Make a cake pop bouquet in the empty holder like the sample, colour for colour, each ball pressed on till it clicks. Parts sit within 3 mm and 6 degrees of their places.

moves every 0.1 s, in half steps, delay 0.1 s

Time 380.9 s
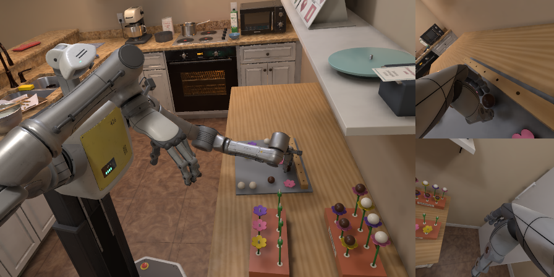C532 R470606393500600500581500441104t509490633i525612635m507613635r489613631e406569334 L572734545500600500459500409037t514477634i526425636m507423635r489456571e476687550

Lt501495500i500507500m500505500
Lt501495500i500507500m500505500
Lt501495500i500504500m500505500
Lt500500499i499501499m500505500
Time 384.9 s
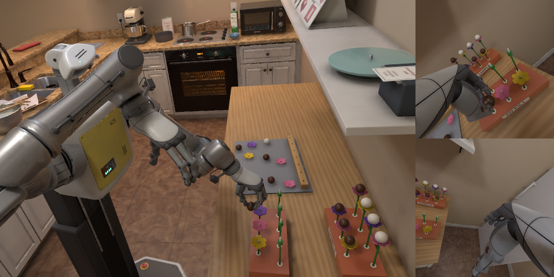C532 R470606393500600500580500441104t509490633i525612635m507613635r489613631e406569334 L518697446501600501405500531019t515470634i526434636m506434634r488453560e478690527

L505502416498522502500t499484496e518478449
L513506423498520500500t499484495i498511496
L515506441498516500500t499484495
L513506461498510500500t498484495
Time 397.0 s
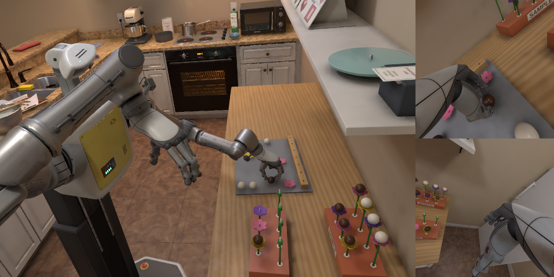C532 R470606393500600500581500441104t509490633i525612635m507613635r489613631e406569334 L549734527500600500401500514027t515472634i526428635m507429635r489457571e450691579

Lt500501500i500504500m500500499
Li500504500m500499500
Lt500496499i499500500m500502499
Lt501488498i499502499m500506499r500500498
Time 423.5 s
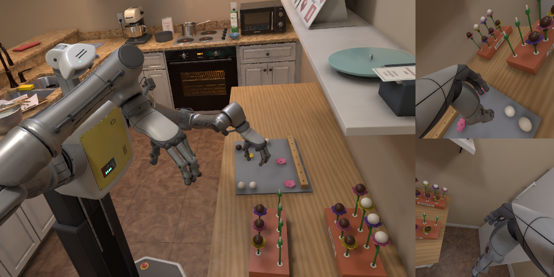C532 R470606393500600500581500441104t509490633i525612635m507613635r489613631e406569334 L532705527497600504413495549043t514479634i526420635m507419635r489456571e448680592

L505526603500484498500
L505526603500476498500
L505528603500470498500
L505526603500468498500
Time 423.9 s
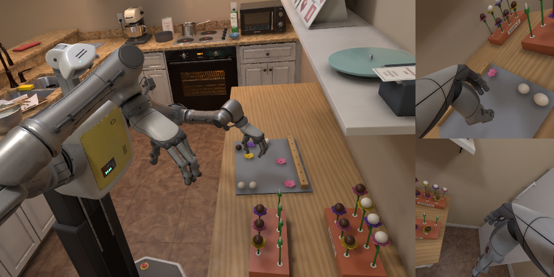C532 R470606393500600500581500441104t509490633i525612635m507613635r489613631e406569334 L533711549497600502406497534043t514479634i526420635m507419635r489456571e436678599

L505526603500466498500
L505526603500464498500
L507528603500462496500
L507528603502462496500
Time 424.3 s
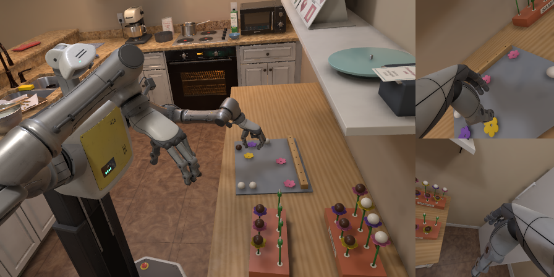C532 R470606393500600500581500441104t509490633i525612635m507613635r489613631e406569334 L534717572498600501400498509043t514479634i526420635m507419635r489456571e427680601

L505528603500462498500
L505526601500464498500
L506524597500468498500
L504522591502474498500
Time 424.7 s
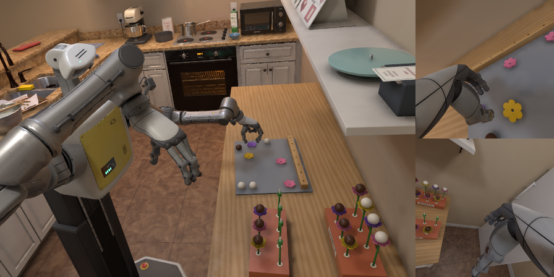C532 R470606393500600500581500441104t509490633i525612635m507613635r489613631e406569334 L536723594499600499401499483043t514479634i526420635m507419635r489456571e424682600

L504518571502480498500
L502512546502486498500
L500504520
hold
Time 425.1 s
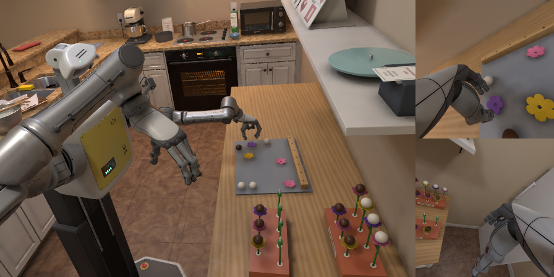C532 R470606393500600500581500441104t509490633i525612635m507613635r489613631e406569334 L536726606500600500404500473043t514479634i526420635m507419635r489456571e424682600

hold
L498498498
hold
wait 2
L496496496
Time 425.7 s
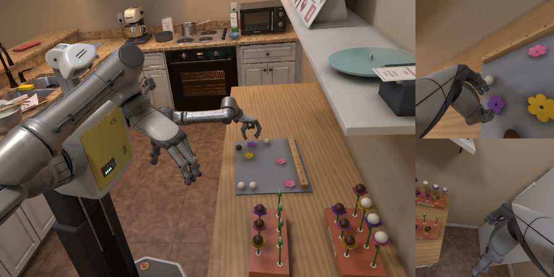C532 R470606393500600500581500441104t509490633i525612635m507613635r489613631e406569334 L536726606500600501404500473043t514479634i526420635m507419635r489456571e424682600

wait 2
L498498498
hold
Lt499504500i500495500m500496500
Lt499507500i500492500m500493500
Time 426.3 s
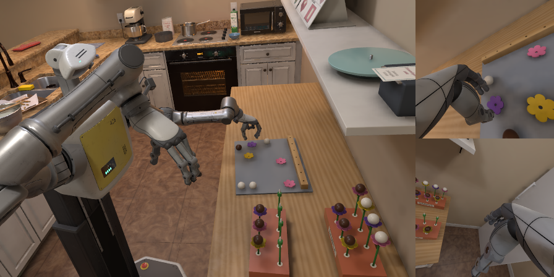C532 R470606393500600500581500441104t509490633i525612635m507613635r489613631e406569334 L536726605500600501404500473043t514479634i526420635m507419635r489456571e424683599

Lm500493500
Li500496500
hold
hold
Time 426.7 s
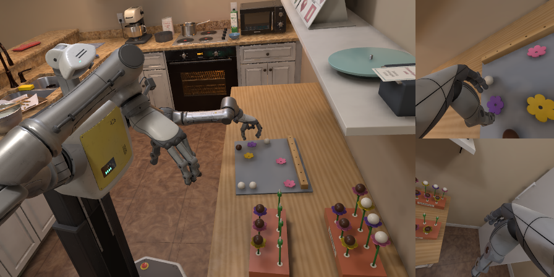C532 R470606393500600500581500441104t509490633i525612635m507613635r489613631e406569334 L536726605500600501404500473058t513486634i526412635m507412635r489456571e424683599

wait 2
L498512498
L500528498
L500536498
L500536500
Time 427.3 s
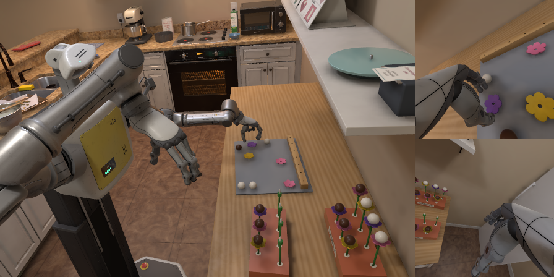C532 R470606393500600500581500441104t509490633i525612635m507613635r489613631e406569334 L537731605500600500404500473058t513486634i526412635m507412635r489456571e424685598

L500532500
L498526498
L496514498
hold
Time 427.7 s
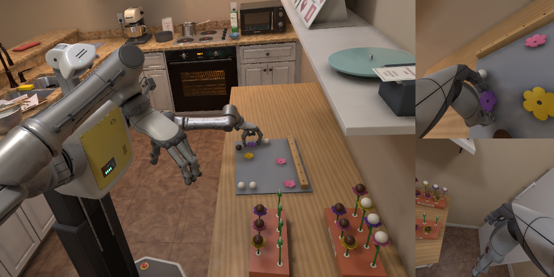C532 R470606393500600500581500441104t509490633i525612635m507613635r489613631e406569334 L537737605500600501404500473058t513486634i526412635m507412635r489456571e424687596

hold
Lt501496500i500504500m500503500
Lt501494500i500505500m500505500
Li500505500
Li500505500m500505500
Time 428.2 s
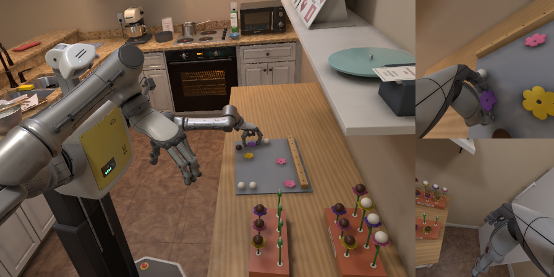C532 R470606393500600500581500441104t509490633i525612635m507613635r489613631e406569334 L537737605500600501404500473051t513483634i526416635m507415635r489456571e424687596

Lt501496500i500504500m500505500
Li500505500
Lt500499500i499500500m499500500
Lt500495500i499501500m500501500r500500499
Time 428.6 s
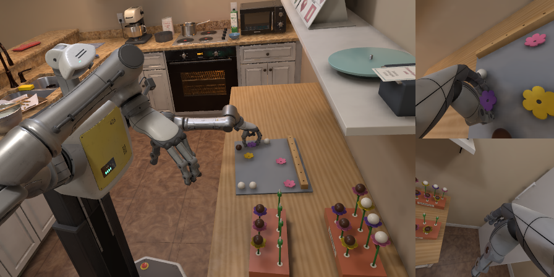C532 R470606393500600500581500441104t509490633i525612635m507613635r489613631e406569334 L537737605500600501404500473047t513482634i526420635m507419635r489456571e424687596

Lt500494500r500500497
Lt500493500i500503500m500503500
Lt500493499m500503499r500500497
Lt500493499i500504500m500504499r500500497
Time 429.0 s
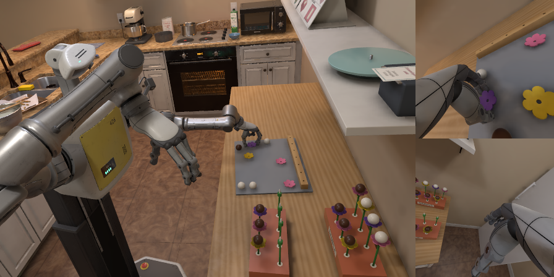C532 R470606393500600500581500441104t509490633i525612635m507613635r489613631e406569334 L537737605500600501404500473046t513481634i526419635m507418635r489456568e424687596

hold
L498492500500502500500t500493499r500499497
L498478498500504500500
L499464486500508500500
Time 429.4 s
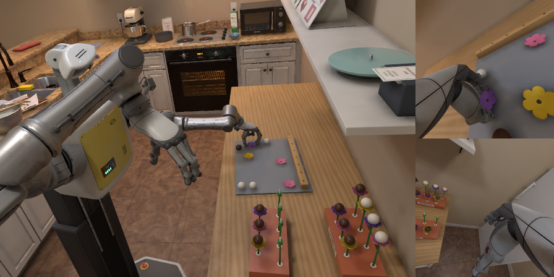C532 R470606393500600500581500441104t509490633i525612635m507613635r489613631e406569334 L537736605500600501404500474045t513481634i526420636m507419635r489456565e424686597

L499456466500516500500
L499454444500522500500
L498456426498526500500t500494499i499504499
L498458413498530500500t500494499
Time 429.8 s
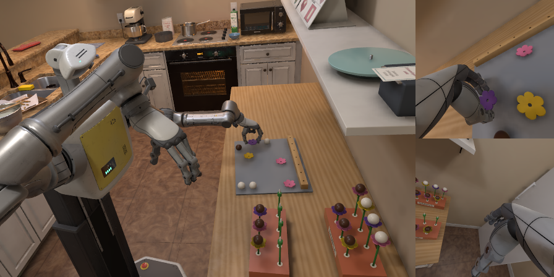C532 R470606393500600500581500441104t509490633i525612635m507613635r489613631e406569334 L537728597500600501401500486045t513481634i526420636m507419635r489455564e424682600

L498458407500534500500t500494499
L499460402500536500500t500493499
L499460398498538500500t500493500
L499460396498538500500t500493500
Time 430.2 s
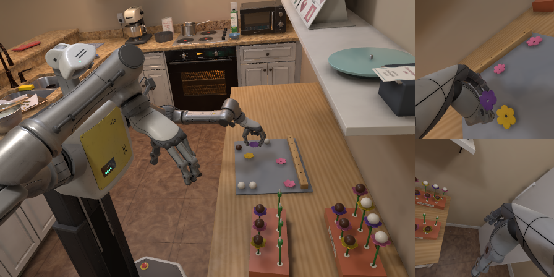C532 R470606393500600500581500441104t509490633i525612635m507613635r489613631e406569334 L537719577500600501401500511045t513481634i526420635m507419635r489455564e428679601

L497460395498538502500t500493499
L499460398498538500500t500493499
L499460398498536500500t500493499
L499460396498534500500t499493499
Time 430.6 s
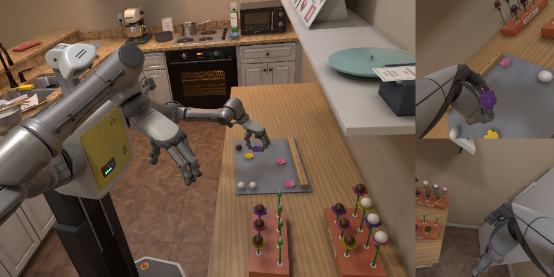C532 R470606393500600500581500441104t509490633i525612635m507613635r489613631e406569334 L538712555500600501408500538045t513481634i526420635m507419635r489455564e437675601

L499460396498532500500t499493499
L499460398498530500500t499493499e563498469
L499460398498526502500t499493499
L497460397498518502500t499493499
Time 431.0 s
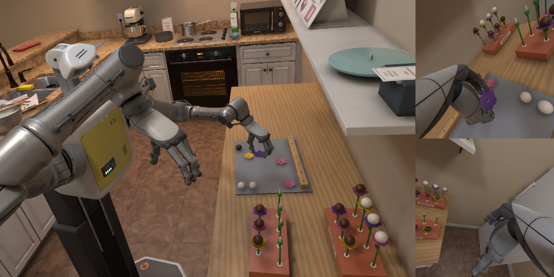C532 R470606393500600500581500441104t509490633i525612635m507613635r489613631e406569334 L538704533500600501419500558045t513481634i526420635m507419635r489455564e450674596

L497460395500510500500t499493499
L499460398t499493499
L499460398t499493499
L497460397t499493499
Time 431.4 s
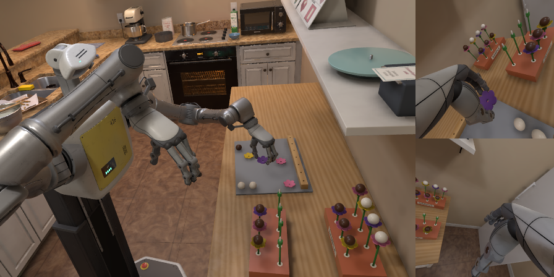C532 R470606393500600500581500441104t509490633i525612635m507613635r489613631e406569334 L539697513500600501423499563045t513481634i526420635m507419635r489455564e461675588

L497462397t499493499
L499466398498502500500t499493499
L499470396t499493499
L497476395t499493499
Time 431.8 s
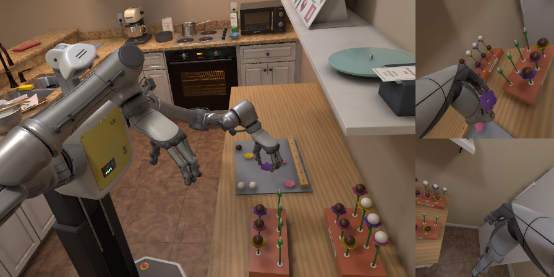C532 R470606393500600500581500441104t509490633i525612635m507613635r489613631e406569334 L539688488500600500423500564045t513481634i526420635m507419635r489455564e478676568

L497480395t499493499
L497486393t499493499
L499490394t499493499
L499494394t499493499
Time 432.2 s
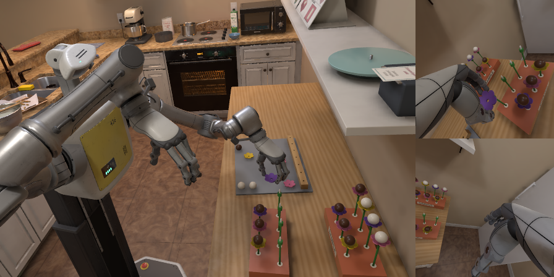C532 R470606393500600500580500441104t509490633i525612635m507613635r489613631e406569334 L540685468500600500423499564045t513481634i526420635m507419635r489455564e485676554

L497498393t499493499
L497502397t498493499
L498504403t498493499
L497502417t498493499
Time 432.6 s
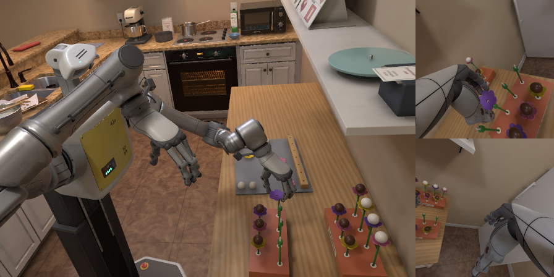C532 R470606393500600500580500441104t509490633i525612635m507613635r489613631e406569334 L540685442499600501423499564045t513481634i526420635m507419635r489455564e492674529

L497502440t498493499
L499500466t498493499
Lt498493499
L500498502t498493499
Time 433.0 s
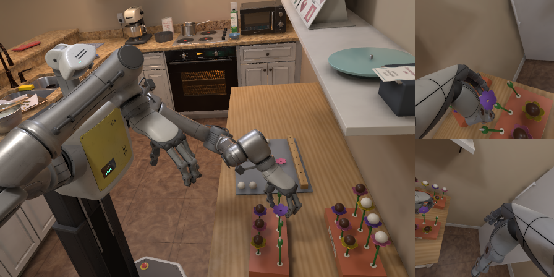C532 R470606392500600500581500441104t509490633i525612635m507613635r489613631e406569334 L540686430500600501423499564045t513481634i526420635m507419635r489455564e492673521

Lt498493499
Lt498493499
L498498502t498493499
Lt498493499
L497498506t498493499
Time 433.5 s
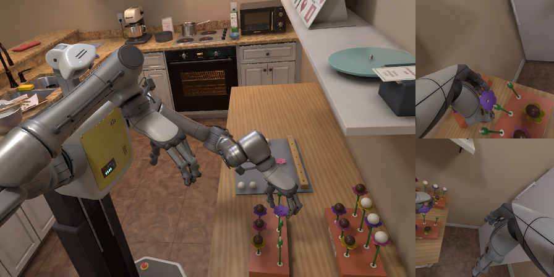C532 R470606393500600500581500441104t509490633i525612635m507613635r489613631e406569334 L540686430500600500423500564045t513481634i526420635m507419635r489455564e492673521

Lt498493499
Lt498493499
Lt498493499
Lt498493499
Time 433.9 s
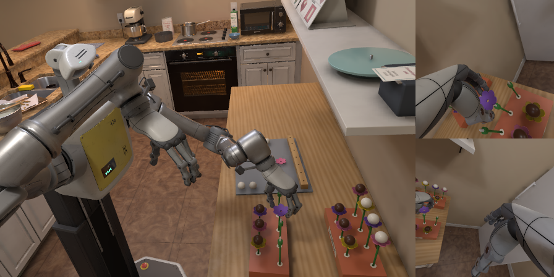C532 R470606393500600500581500441104t509490633i525612635m507613635r489613631e406569334 L540686431500600500423500564045t513481634i526420635m507419635r489455564e492673522

L500500502t498493499
L500512502t498493499
L500526504t498493499
L500532504t498493499
L500530502t498493499
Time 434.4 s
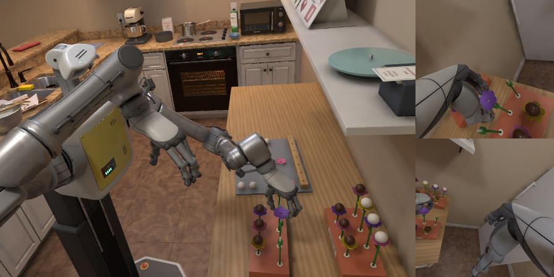C532 R470606393500600500581500441104t509490633i525612635m507613635r489613631e406569334 L541691431500600500423500564045t513481634i526420635m507419635r489455564e491675522

L498524502t498493499
L498520502t498493499
L498516496t498493499
L497510490t498493499
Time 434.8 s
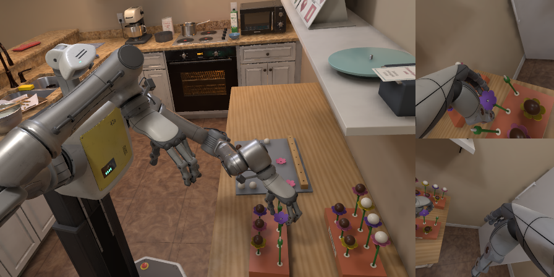C532 R470606393500600500581500441104t509490633i525612635m507613635r489613631e406569334 L541696430500600500423500564045t513481634i526420635m507419635r489455564e489677523

L497508488t498493499
L499508490t498493499
L499504494t498493499
L498500500t498493499
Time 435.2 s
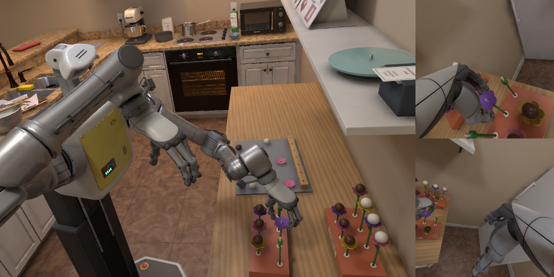C532 R470606393500600500581500441104t509490633i525612635m507613635r489613631e406569334 L541697428500600500423500564045t513481634i526420635m507419635r489455564e489678520

Lt498493499
Lt498493499
Lt498495499i500502500m500502500
L498500502t499498500i500501500m500501500
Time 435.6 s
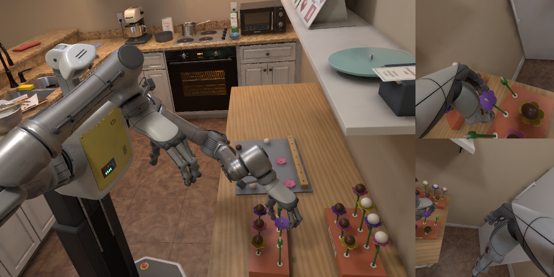C532 R470606393500600500581500441104t509490633i525612635m507613635r489613631e406569334 L541697428500600500423500564045t513481634i526420635m507419635r489455564e489678521

Lt500501500i500499500m500499500
hold
L500496502t500501500i500499500m500499500
L500480502t500501500i500499500m500499500
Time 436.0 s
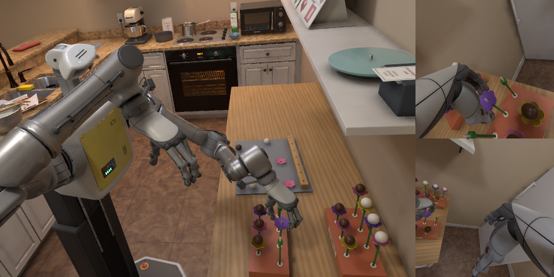C532 R470606393500600500581500441104t509490633i525612635m507613635r489613631e406569334 L541698428500600500423500564048t513483634i526419635m507418635r489455564e489678520

L498462504t500503500i500497500m500497500
L499456508t499504500i500494500m500495500r500501502
L503456516500498500500r500501505
L506464543t500501500m500497500r500501505
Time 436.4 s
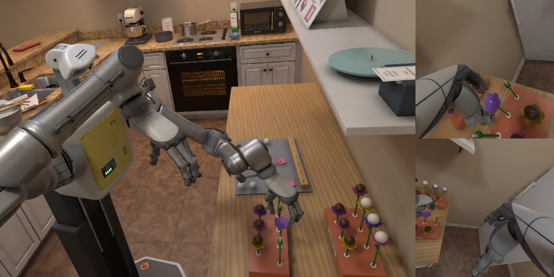C532 R470606393500600500581500441104t509490633i525612635m507613635r489613631e406569334 L541689429500600500423500564056t513486634i526414635m507413635r489456566e491675521

L512474569r500500504
L518482592500498500500r500500503
L519488602
L521494608500498500500
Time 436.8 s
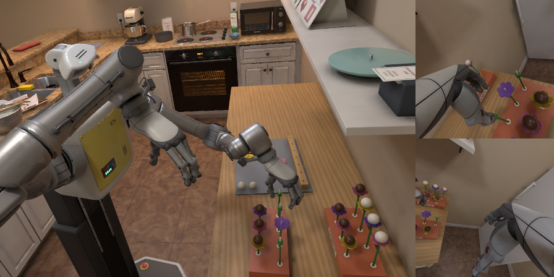C532 R470606393500600500581500441104t509490633i525612635m507613635r489613631e406569334 L544685447500600500422500563057t513486634i526413635m507412635r489456571e491675534

L523494608
L522496610500498500500
L522498610
L522504612502496500500
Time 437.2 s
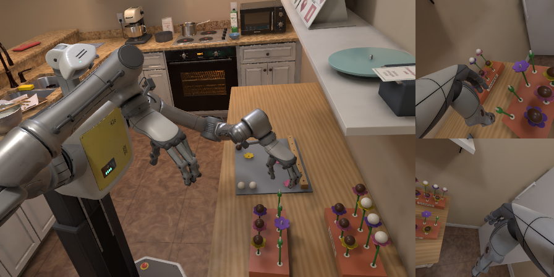C532 R470606393500600500581500441104t509490633i525612635m507613635r489613631e406569334 L548685467501600499421501562057t513486634i526413635m507412635r489456571e488675548

L522510610
L521520608
L521526608500498502500
L521534604500496500500
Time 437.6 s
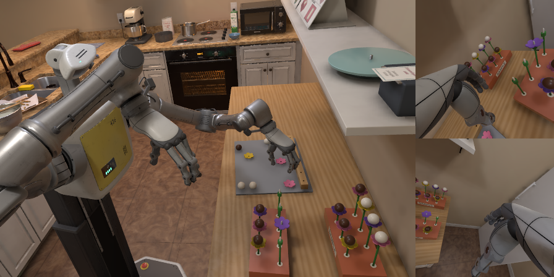C532 R470606393500600500581500441104t509490633i525612635m507613635r489613631e406569334 L553688491500600500421500561057t513486634i526413635m507412635r489456571e481673566

L519540602500496500500
L519546600
L520550596500498500500
L518552596502496500500
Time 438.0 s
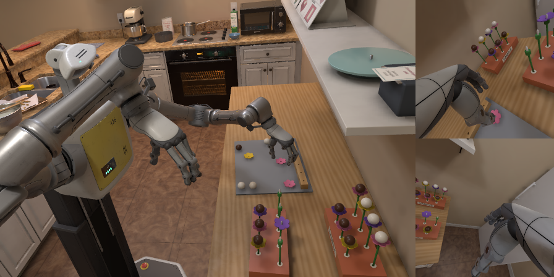C532 R470606393500600500581500441104t509490633i525612635m507613635r489613631e406569334 L558699516500600499419500559057t513486634i526413635m507412635r489456571e470673581

L518552596
L520550596500498498500
L518552596500498498500
L518552596
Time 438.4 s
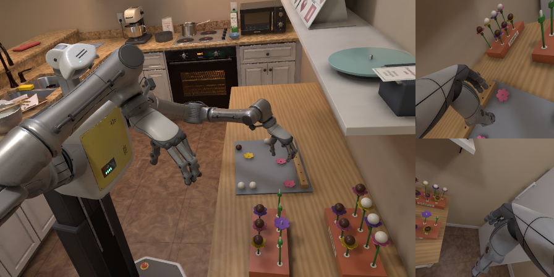C532 R470606393500600500581500441104t509490633i525612635m507613635r489613631e406569334 L562711537500600500418500557057t513486634i526413635m507412635r489456571e463672588

L518552594500496500500
L518550592
L517546586
L512536567502498498500
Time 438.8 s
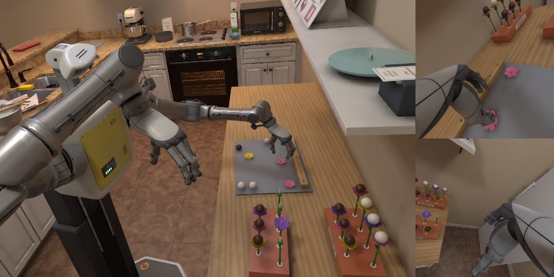C532 R470606393500600500581500441104t509490633i525612635m507613635r489613631e406569334 L566721555500600499417500556057t513486634i526413635m507412635r489456571e461672591

L506524545
L500510520
hold
hold
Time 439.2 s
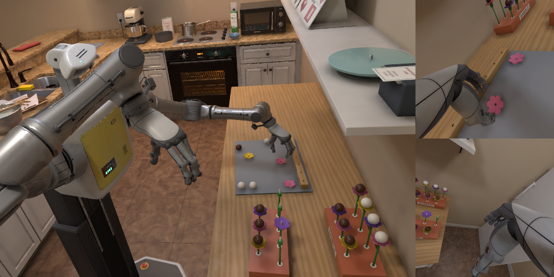C532 R470606393500600500581500441104t509490633i525612635m507613635r489613631e406569334 L568726563500600500417500555057t513486634i526413635m507412635r489456571e461671591

L498496498
hold
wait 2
L498496496
hold
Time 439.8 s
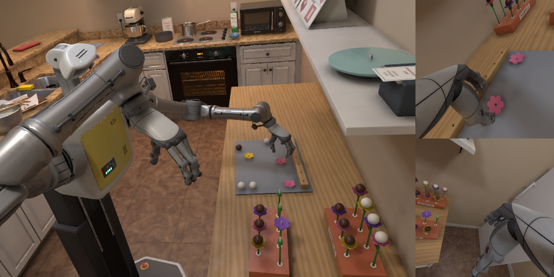C532 R470606393500600500581500441104t509490633i525612635m507613635r489613631e406569334 L568726563500600500417500555057t513486634i526413635m507412635r489456571e461671591

hold
hold
L496512498
L496528496
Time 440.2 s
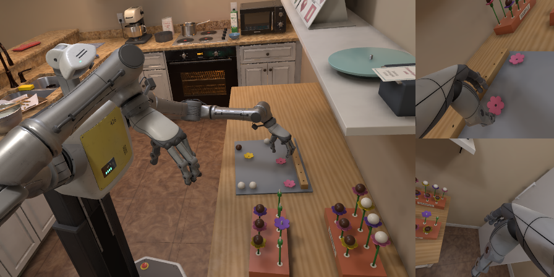C532 R470606393500600500581500441104t509490633i525612635m507613635r489613631e406569334 L568727563500600500417500555057t513486634i526413635m507412635r489456571e461671590

L498536496
L498536498500502500500
L498534498
L498526500
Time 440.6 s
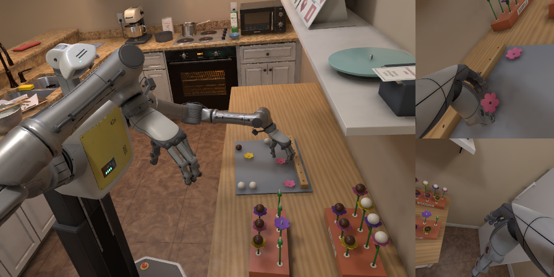C532 R470606393500600500581500441104t509490633i525612635m507613635r489613631e406569334 L568735562500600500417500556057t513486634i526413635m507412635r489456571e462675588

L498512500
hold
hold
hold
Lt500498500i499502500m500502500
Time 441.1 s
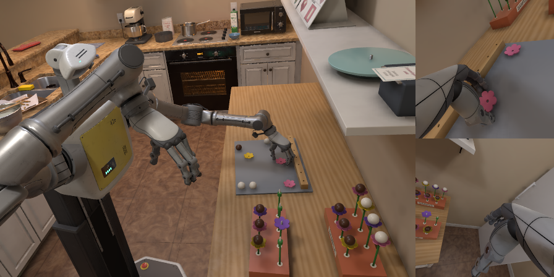C532 R470606393500600500581500441104t509490633i525612635m507613635r489613631e406569334 L568737562500600500417500556057t513486634i526413635m507412635r489456571e462675587

Lt501495500i499505500m500505500
hold
Li500505500m500505500
Lt501496500i500505500m500505500
Lt501496500i500505500m500505500
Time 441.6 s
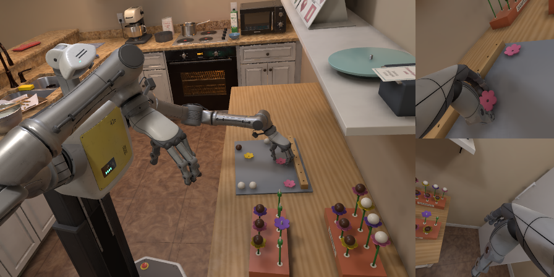C532 R470606393500600500581500441104t509490633i525612635m507613635r489613631e406569334 L568737562500600500417500556048t513483634i525419636m507419635r489456571e462675587

Lt500500499i500502500m500502500
Lt500495499r500500499
Lt501493499i500502499m500501499r500500497
Lt501492499m500502499
